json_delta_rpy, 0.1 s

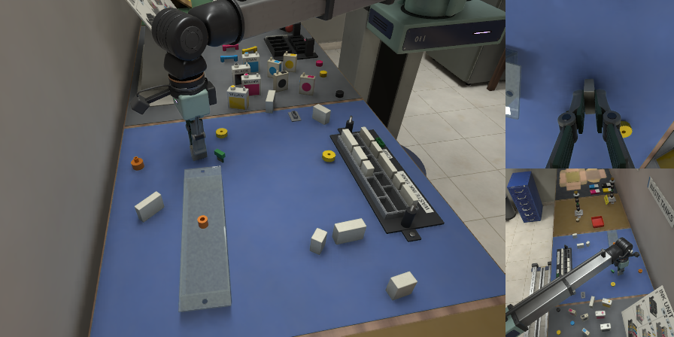R 503 -757 38, 0 0 -100, -96 -27 0, 11. Base. Camera 1093 -734 480, -74 11 -66, 17 98 -2

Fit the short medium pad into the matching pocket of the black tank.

{"arm": {"position": {"x": 5.8, "y": 8.7, "z": 18.1}, "rotation": {"roll": 0.0, "pitch": 0.0, "yaw": 2.5}, "grip": 0.09}}
